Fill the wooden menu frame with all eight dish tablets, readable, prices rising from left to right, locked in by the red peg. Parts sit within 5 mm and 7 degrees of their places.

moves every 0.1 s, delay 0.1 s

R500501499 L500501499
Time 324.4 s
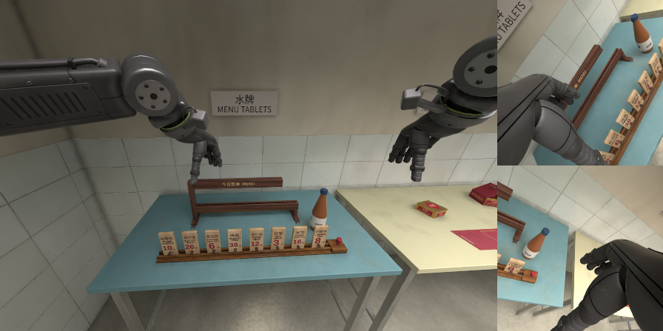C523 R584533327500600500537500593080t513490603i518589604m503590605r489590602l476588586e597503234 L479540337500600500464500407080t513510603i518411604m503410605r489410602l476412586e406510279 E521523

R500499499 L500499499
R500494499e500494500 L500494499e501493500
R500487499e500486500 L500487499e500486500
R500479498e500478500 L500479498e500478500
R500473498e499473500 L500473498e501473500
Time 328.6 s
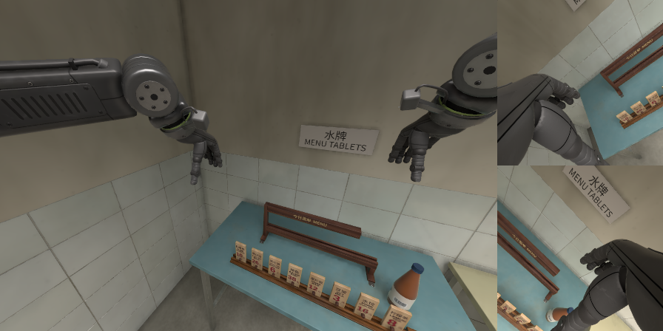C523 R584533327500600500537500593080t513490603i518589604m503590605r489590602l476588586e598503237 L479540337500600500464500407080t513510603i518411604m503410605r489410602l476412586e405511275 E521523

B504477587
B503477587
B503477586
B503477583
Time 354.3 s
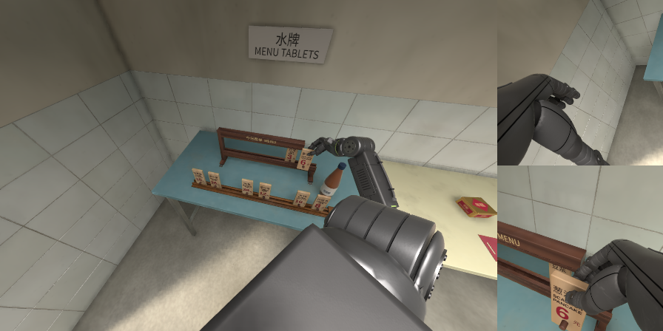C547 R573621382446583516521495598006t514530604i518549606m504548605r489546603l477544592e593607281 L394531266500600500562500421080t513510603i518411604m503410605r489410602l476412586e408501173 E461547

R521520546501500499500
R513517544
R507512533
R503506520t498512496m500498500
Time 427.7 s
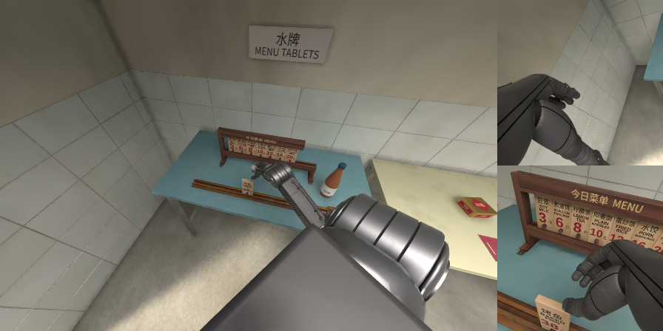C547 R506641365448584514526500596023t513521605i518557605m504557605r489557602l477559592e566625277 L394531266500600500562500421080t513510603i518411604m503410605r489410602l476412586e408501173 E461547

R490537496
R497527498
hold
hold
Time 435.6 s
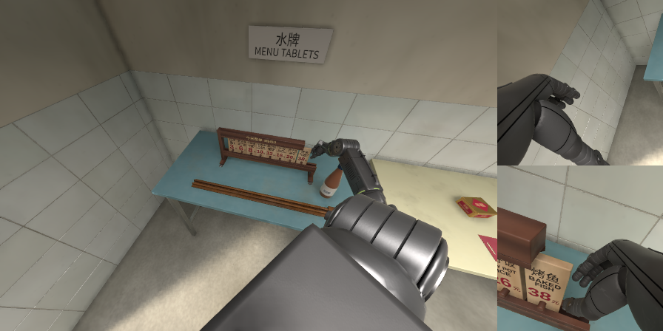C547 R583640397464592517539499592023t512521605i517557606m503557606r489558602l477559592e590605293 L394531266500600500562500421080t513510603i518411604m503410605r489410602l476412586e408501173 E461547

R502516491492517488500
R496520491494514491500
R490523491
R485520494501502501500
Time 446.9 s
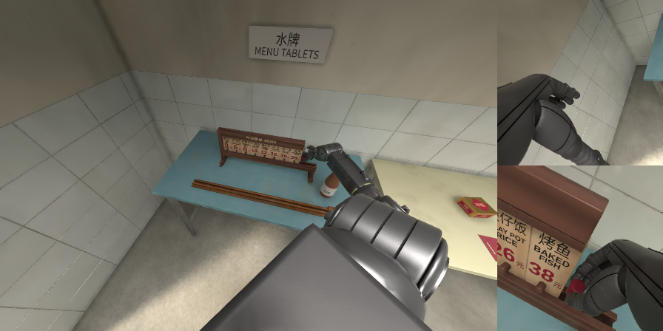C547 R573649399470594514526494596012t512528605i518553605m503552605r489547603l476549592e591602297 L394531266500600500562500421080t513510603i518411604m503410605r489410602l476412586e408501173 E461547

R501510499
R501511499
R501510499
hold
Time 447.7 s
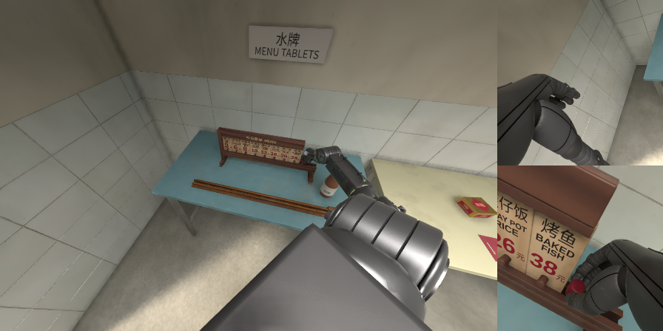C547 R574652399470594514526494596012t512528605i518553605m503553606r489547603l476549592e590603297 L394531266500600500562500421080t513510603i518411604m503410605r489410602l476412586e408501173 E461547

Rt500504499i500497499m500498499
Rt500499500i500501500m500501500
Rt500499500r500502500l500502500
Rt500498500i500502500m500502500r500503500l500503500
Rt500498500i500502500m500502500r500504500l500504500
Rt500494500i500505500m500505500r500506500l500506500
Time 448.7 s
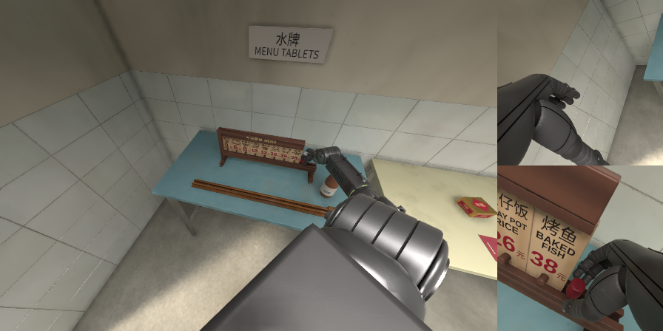C547 R574653399470595514526494596029t512519605i518561605m503560605r489559603l477561592e590603297 L394531266500600500562500421080t513510603i518411604m503410605r489410602l476412586e408501173 E461547

R501494499499500498500
R502487499497500497500
R503483497495501495500
R503483494494501493500
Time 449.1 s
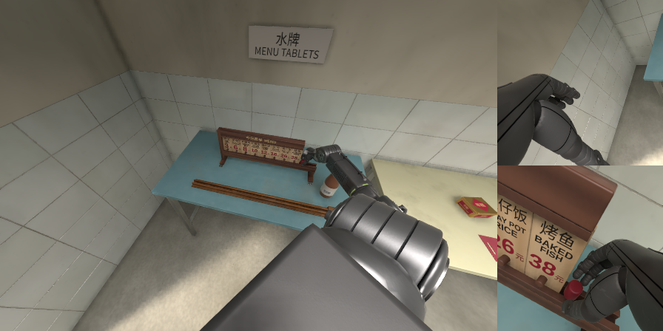C547 R574650399473596511526496597029t512519605i518560605m503560605r489560603l477562592e591601297 L394531266500600500562500421080t513510603i518411604m503410605r489410602l476412586e408501173 E461547

R501489489494501493500
R498495486495500494500
R497499487
hold
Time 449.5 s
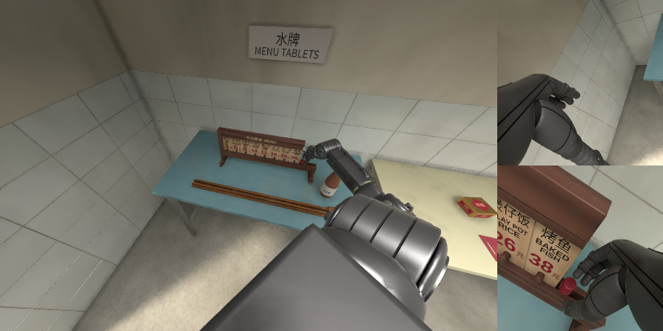C547 R574647395480598506526500596029t512519605i518560605m503560605r489560603l477562592e593600296 L394531266500600500562500421080t513510603i518411604m503410605r489410602l476412586e408501173 E461547

hold
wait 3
R500501499
R499502498
R499504499e501498500
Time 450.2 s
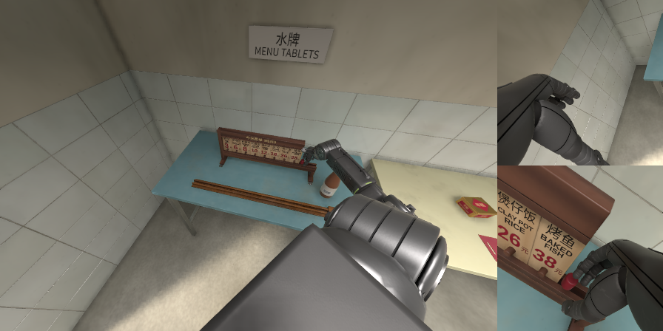C547 R574647394480598505526500597029t512519605i518560605m503560605r489560603l477562592e593600296 L394531266500600500562500421080t513510603i518411604m503410605r489410602l476412586e408501173 E461547

R499506499
R500507500
R500508500
R500509500
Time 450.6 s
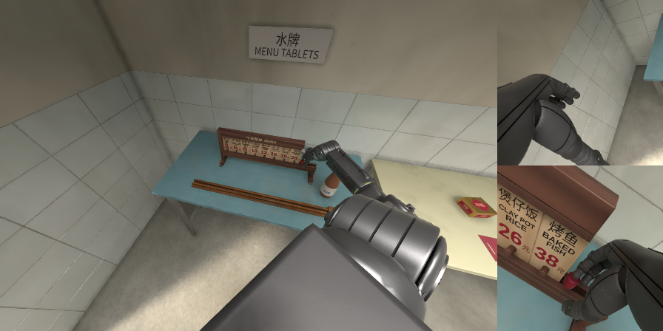C547 R574649394480598506526500597028t512519605i518560605m503560605r489560603l477562592e593600296 L394531266500600500562500421080t513510603i518411604m503410605r489410602l476412586e408501173 E461547

R500511500
R501511499i499500501
R501514499i499500501
R501516499
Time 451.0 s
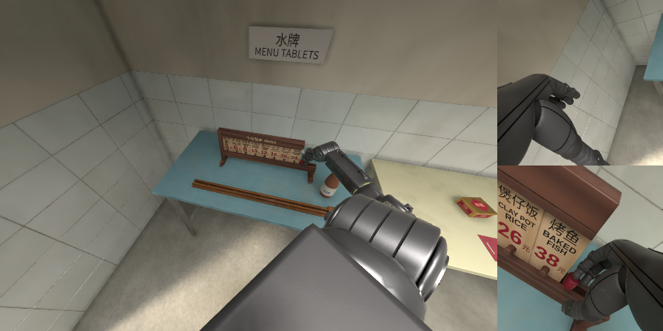C547 R574649396480598508526498597028t512518605i518559605m503560605r489560603l477562592e593600297 L394531266500600500562500421080t513510603i518411604m503410605r489410602l476412586e408501174 E461547

R501518499
R500519498
R500519498
Ri499502501
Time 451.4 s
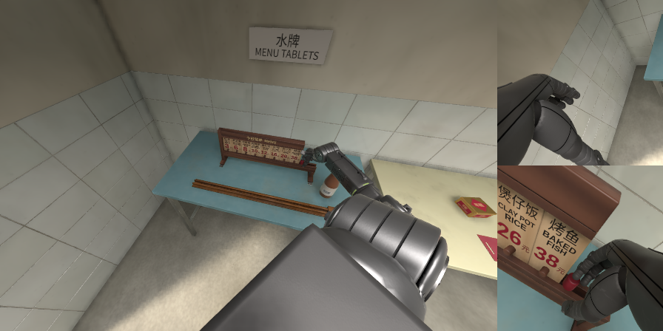C547 R574649396480598509526496596028t512518605i518559605m503560605r489560603l477562592e593601297 L394531266500600500562500421080t513510603i518411604m503410605r489410602l476412586e408501174 E461547

hold
hold
R501507498t500495500i499508502m501506500r500506500l500506500
R502495498t500489500i498516502m501514500r500511500l500511500
R501483494496500502500t500489500i498519501m501516499r500512500l500511500
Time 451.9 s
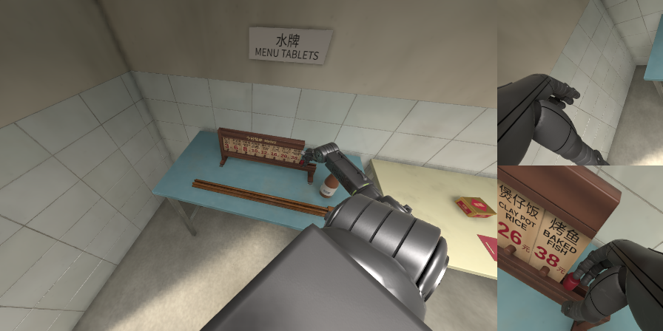C547 R574649395480598507526498597042t512512605i517567606m504568605r489567603l477569592e593601296 L394531266500600500562500421080t513510603i518411604m503410605r489410602l476412586e408501173 E461547

R500473488497500503500i498519499
R497464475498500504500i500504499m500502500
R494462461499500504500i501496500l500501500
R492462452499500504500
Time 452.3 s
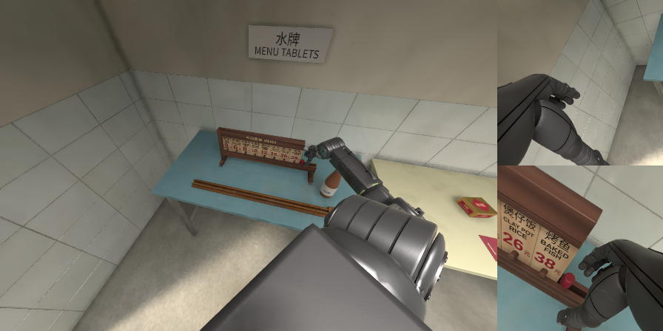C547 R573639388477597506526501596055t512507605i516576605m504574605r489572603l477574592e597599291 L394531266500600500562500421080t513510603i518411604m503410605r489410602l476412586e408501173 E461547

R491462448499500504500i501496500m499498500
R491463448499500504500
R492465451499500504500e511497463
R493470457e513491469
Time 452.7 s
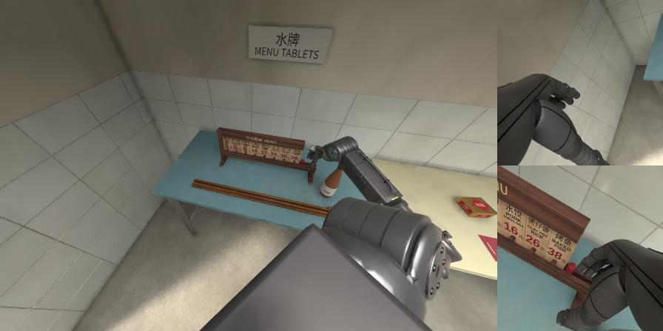C547 R570626371472596505527502596053t512507605i517572605m503572605r489573603l477574592e601599278 L394531266500600500562500421080t513510603i518411604m503410605r489410602l476412586e408501173 E461547

R494476465499500503500e515485475
R496485477e512486484
hold
hold
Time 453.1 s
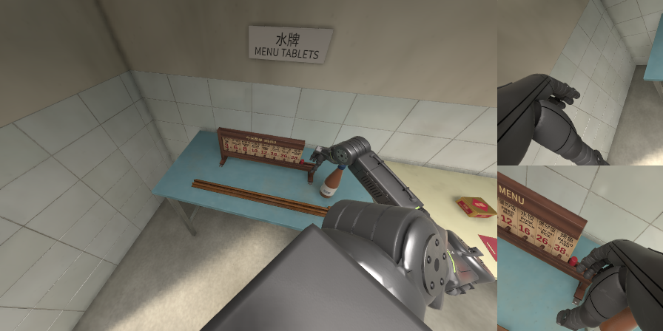C547 R568621364470595505527503596053t512507605i517572605m503572605r489573603l477574592e605595271 L394531266500600500562500421080t513510603i518411604m503410605r489410602l476412586e408501173 E461547

hold
hold
hold
hold
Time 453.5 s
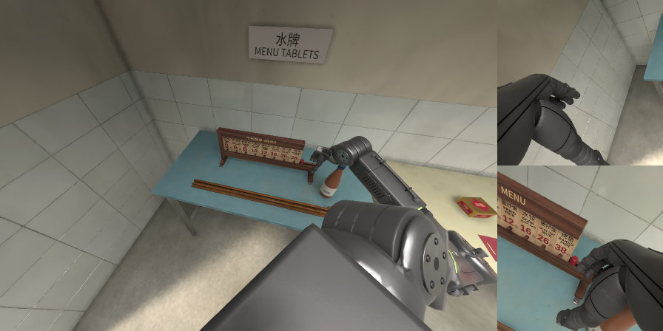C547 R568621364470595505527504596053t512507605i517572605m503572605r489573603l477574592e605595271 L394531266500600500562500421080t513510603i518411604m503410605r489410602l476412586e408501173 E461547

hold
hold
hold
hold
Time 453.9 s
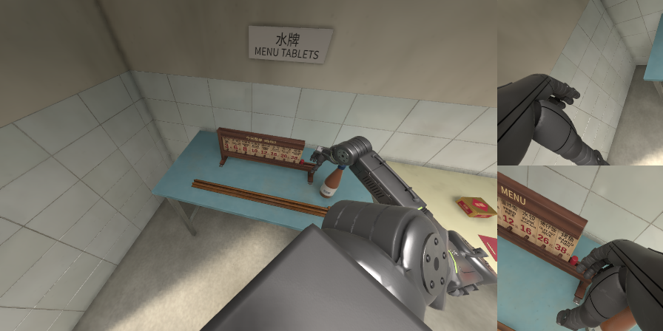C547 R568621364470595505527504596053t512507605i517572605m503572605r489573603l477574592e605595271 L394531266500600500562500421080t513510603i518411604m503410605r489410602l476412586e408501173 E461547

done
